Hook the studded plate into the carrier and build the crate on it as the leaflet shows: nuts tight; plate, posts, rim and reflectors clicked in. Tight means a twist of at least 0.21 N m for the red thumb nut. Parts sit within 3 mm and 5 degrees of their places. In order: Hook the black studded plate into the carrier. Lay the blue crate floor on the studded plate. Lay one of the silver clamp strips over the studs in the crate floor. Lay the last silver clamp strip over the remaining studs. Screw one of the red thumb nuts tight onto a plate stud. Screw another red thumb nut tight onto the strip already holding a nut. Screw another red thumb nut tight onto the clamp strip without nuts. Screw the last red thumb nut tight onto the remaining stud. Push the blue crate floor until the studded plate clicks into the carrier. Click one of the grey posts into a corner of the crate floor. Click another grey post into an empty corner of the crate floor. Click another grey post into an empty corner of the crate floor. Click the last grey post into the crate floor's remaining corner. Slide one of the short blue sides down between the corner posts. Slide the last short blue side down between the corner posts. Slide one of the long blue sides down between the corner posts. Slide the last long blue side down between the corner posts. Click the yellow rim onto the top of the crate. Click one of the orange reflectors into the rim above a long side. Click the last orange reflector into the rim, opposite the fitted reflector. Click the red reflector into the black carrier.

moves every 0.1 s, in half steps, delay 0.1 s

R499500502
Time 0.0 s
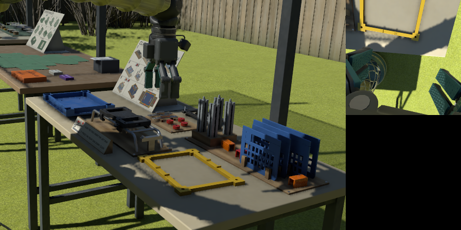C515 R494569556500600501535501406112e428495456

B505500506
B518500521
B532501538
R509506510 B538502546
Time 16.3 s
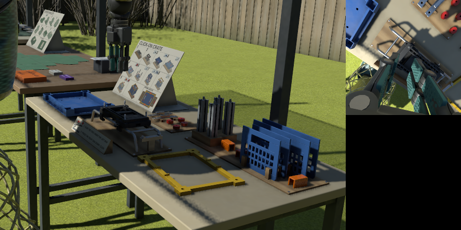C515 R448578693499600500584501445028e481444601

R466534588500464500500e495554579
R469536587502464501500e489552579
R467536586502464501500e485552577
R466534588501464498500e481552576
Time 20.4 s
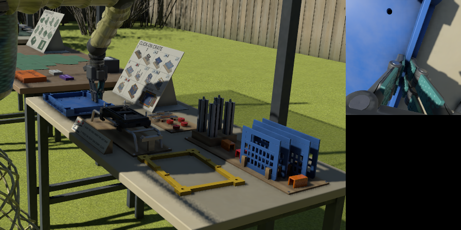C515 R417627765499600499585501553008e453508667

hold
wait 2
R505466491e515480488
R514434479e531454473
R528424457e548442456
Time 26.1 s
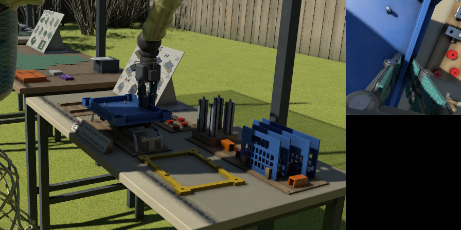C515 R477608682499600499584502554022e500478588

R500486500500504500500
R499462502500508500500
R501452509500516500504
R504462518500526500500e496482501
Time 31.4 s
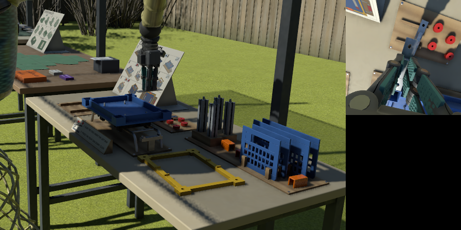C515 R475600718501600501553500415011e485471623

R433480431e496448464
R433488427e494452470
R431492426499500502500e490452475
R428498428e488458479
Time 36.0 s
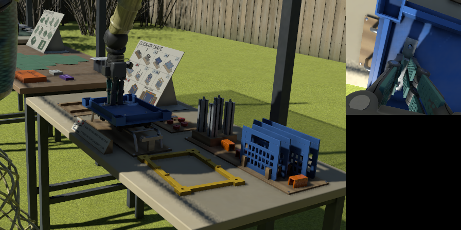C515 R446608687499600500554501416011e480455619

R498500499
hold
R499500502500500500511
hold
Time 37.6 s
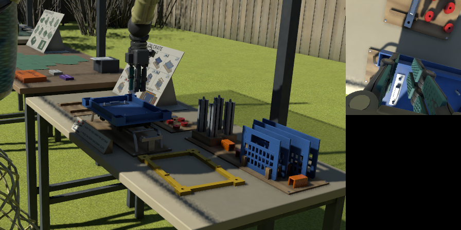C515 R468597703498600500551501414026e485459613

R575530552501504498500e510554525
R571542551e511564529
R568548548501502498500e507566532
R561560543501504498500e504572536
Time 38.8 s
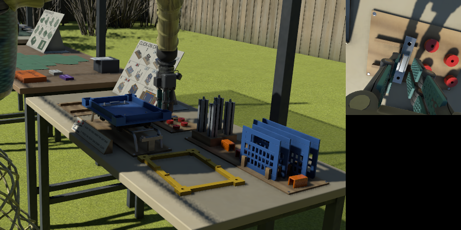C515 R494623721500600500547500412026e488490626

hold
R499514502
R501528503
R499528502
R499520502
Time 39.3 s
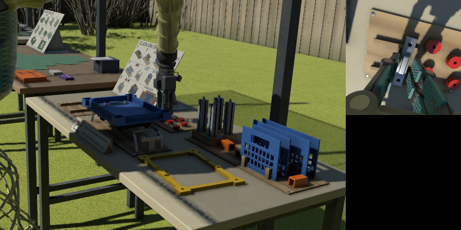C515 R494626721500600500547500412026e488493627

R500508500
R500502500500502500500
R500500500500502500474
hold
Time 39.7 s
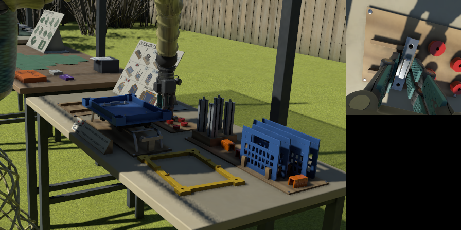C515 R494629722500600500547500411026e487494628

hold
hold
hold
hold
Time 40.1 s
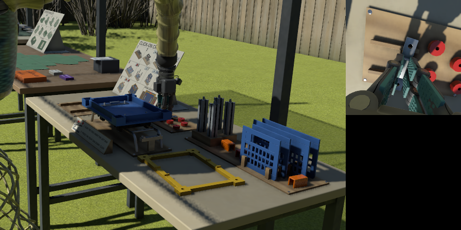C515 R494629722500600500546500411011e487494628

R496466492e505476487
R492430482500498500500e507442469
R487412466e509426457
R480416448499498502500e511426446
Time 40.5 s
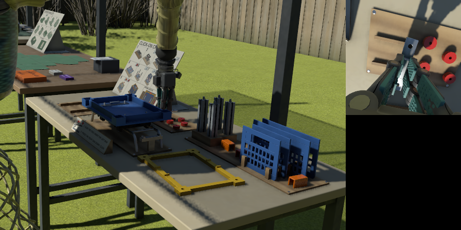C515 R493619719500600501547500412011e488488625

R477424439e508424441
R474432431499498502500e505426438
R469440425499496502500e505432434
R468448418e503438431
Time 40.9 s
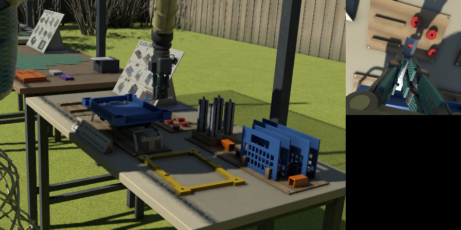C515 R488604705500600501549501413011e490471612

R468462412e503446433
R465474409497498503500e503456433
R463484408
R464490406499498502500
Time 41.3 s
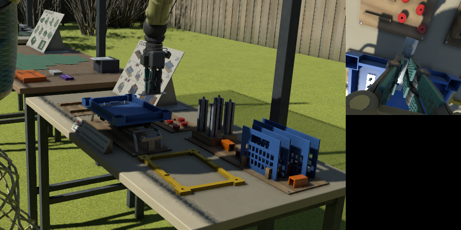C515 R481596686499600501550501413011e490458597

R464492404499496502500e498466435
R464494404e498472434
R464502406499498502500e498476440
R466512411e499484451
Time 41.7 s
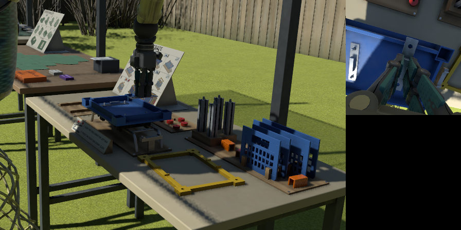C515 R474595665498600501552502415011e490450583

R473536433497498501500e506504479
R482554455497498501500
R490540480
R498514495
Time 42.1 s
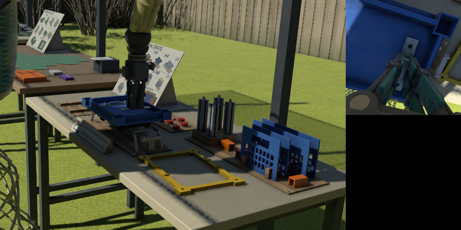C515 R469603652497600500553501415011e491450578

hold
hold
hold
R504502501501498498500
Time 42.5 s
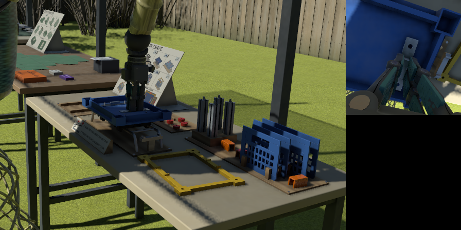C515 R469603651498600500553501415011e491451579

R504504501
R502506501501500498500
R502508501
R500510500
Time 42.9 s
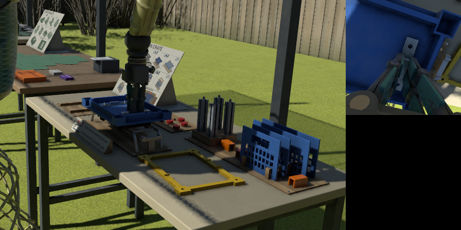C515 R469605651499600501554501416011e491451580

R500510500
R500510500
R499512502
R497512501
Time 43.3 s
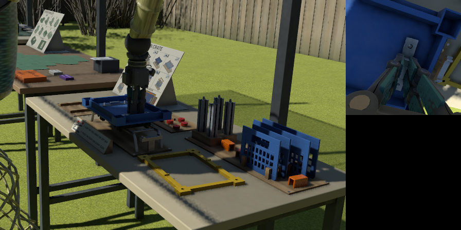C515 R470607651499600501554501416011e491452581

hold
hold
R500500500
hold
hold
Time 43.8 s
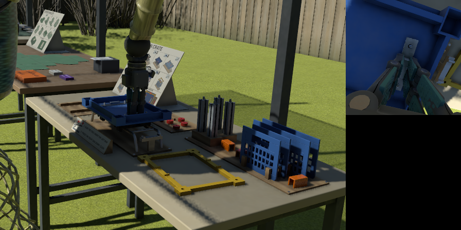C515 R469608652499600501554501416011e492453582

hold
hold
hold
R500500500500500500511
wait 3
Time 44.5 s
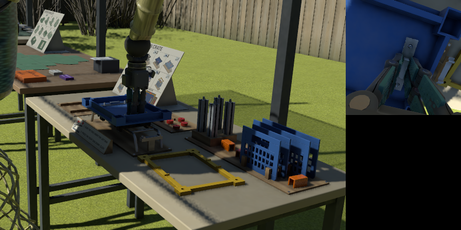C515 R469608652499600501554501416023e492453582

R499484502500496500500
R502450505500488500500
R515434516500478500516e490472462
R535446538500470500500e501494473
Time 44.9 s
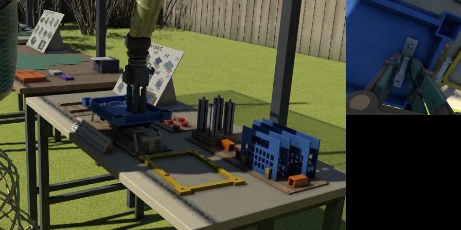C515 R470604652499600501557501418022e490450580

R554470558500466500500e510518495
R565488572500466500500e514532514
R567498575498468499500e517542525
R565498572498468499500e517544529
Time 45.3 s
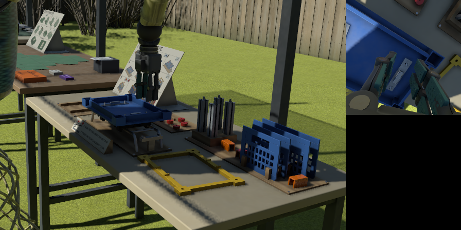C515 R480596663499600501575501434038e492452578

R562506569500468500500e516546531
R561520567501472498500e514550537
R557538561501472498500
R549556554501468498500
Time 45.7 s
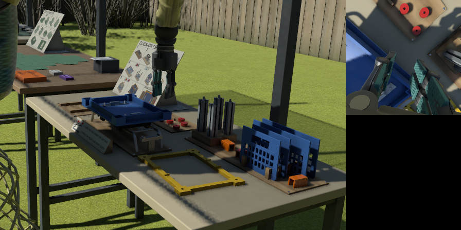C515 R494597679499600500588501453038e495463585

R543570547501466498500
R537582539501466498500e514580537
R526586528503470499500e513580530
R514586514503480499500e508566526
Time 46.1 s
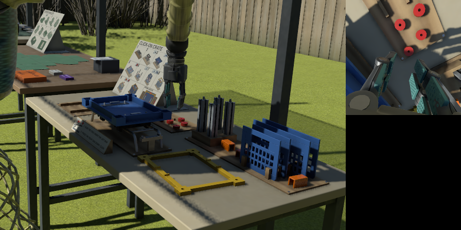C515 R504612689499600499597501477038e498479595

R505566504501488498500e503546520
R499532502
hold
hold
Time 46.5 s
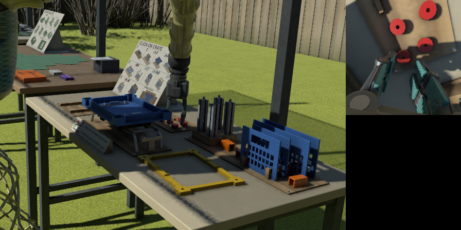C515 R505626691499600499599501487038e499489599

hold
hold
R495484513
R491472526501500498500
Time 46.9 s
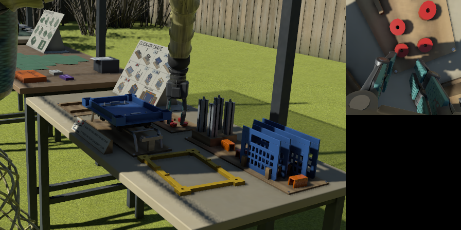C515 R505625691499600500599501487038e499489599

R490490535
R489518532
R495520520
R500506506
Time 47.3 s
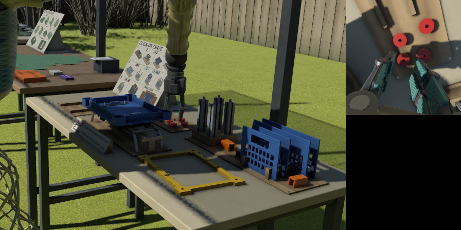C515 R503624698500600500599500487038e497489605

hold
hold
hold
hold
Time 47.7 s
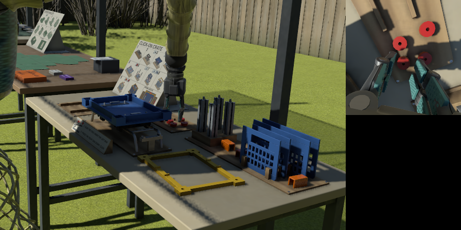C515 R503625699500600500599500487038e497489606

R500514500e503516499
R497526501
R497526501
R500518500
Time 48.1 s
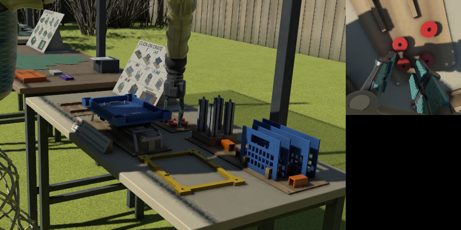C515 R503628699500600500599500487038e497492606

hold
R500504500
R502500501500500500476
hold
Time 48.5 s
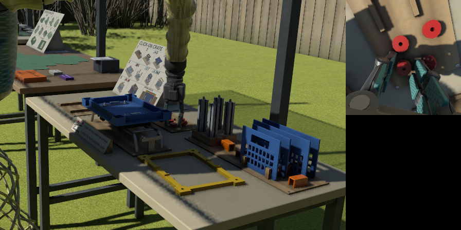C515 R503630699500600500599500487038e497493607

hold
hold
hold
hold
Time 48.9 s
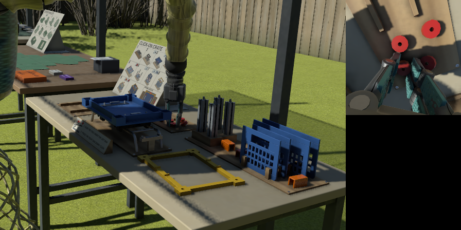C515 R503630699500600500599500487023e497494607

hold
hold
R498500499
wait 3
R497474497500488500500
R493448491500476500500e504470476
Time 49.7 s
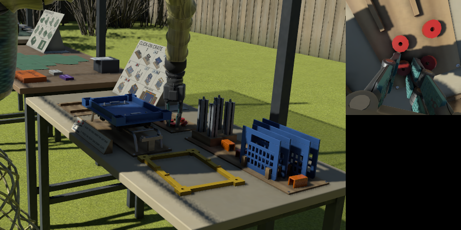C515 R503630699500600500599500487023e497493607

R488440485500470500500
R485450478499466502500
R487458478499466502500
R487464478499466502500
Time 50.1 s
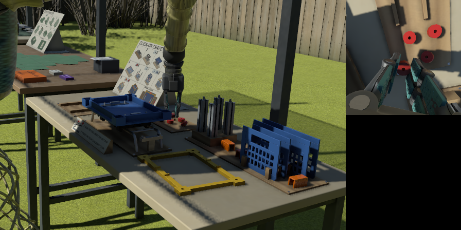C515 R501619695500600501600500509023e498486600

R485464476497464501500e505478463
R482464474498464499500e505480463
R481464470500466500500
R479464469499466502500
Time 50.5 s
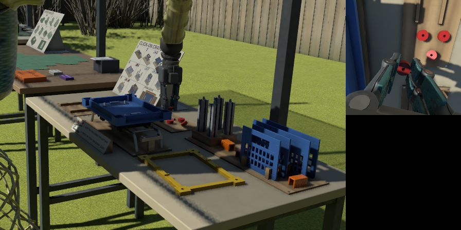C515 R498611690500600500594500535023e499480593

R479464469497466501500
R479466469497464501500
R479470469499464502500e502484460
R480472467500466500500e502486458
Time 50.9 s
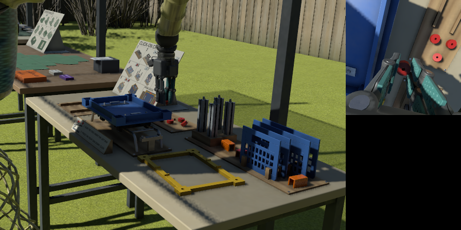C515 R493603683500600500581500559023e499474585

R477474464500466500500e500482460
R474474461499466502500e499484461
R472476458497466501500e499484455
R471480456498464499500e498486457
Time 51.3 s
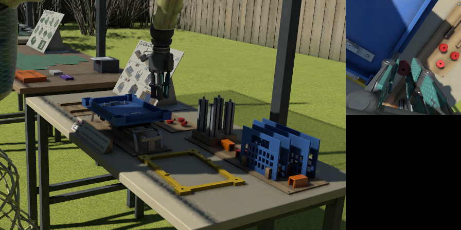C515 R489597675500600501562500578023e499470575

R471486456497464501500
R473492456499466502500
R476498461499466502500
R478502467500466500500e501504475
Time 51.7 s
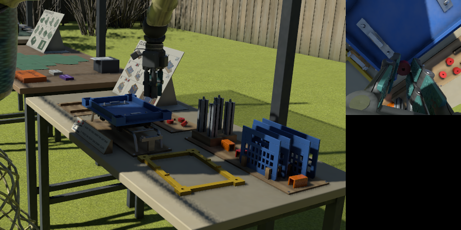C515 R483593665500600500539500592023e499467566

R479510469498466499500e504510478
R482520474497466501500
R489536483499472502500
R494546492500480500500
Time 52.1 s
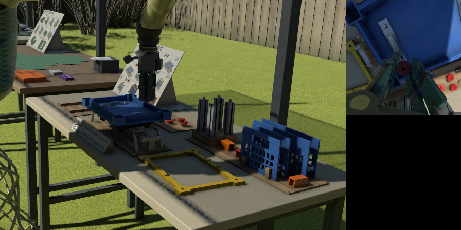C515 R479596658500600500514500599023e500469561

R499532497
hold
R498498499500500500500
R498500499
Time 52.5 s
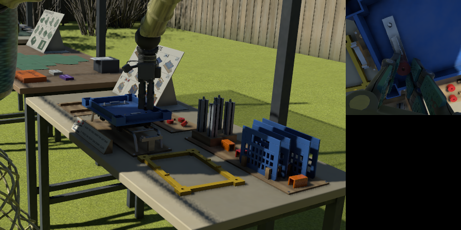C515 R478602657500600500505500600023e501472563

hold
R501504503
R501508503
R502510501502500501500
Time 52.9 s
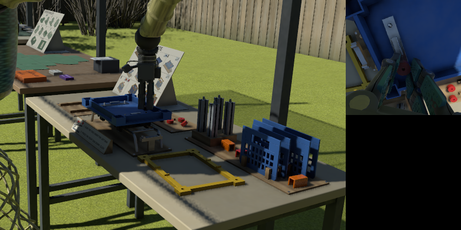C515 R478603657500600500505500600023e501472563

R502510501
R502512501e503514497
hold
R502500501
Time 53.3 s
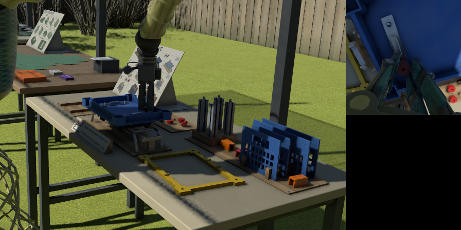C515 R478604657500600501505499600023e501473563

hold
hold
hold
R497498501
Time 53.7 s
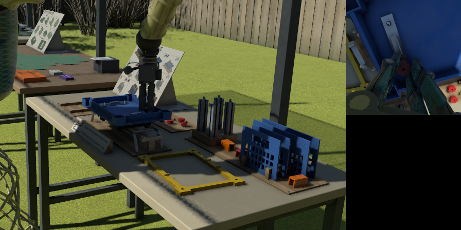C515 R479604657499600501505499600023e501473562

hold
hold
R501494498
R501488498
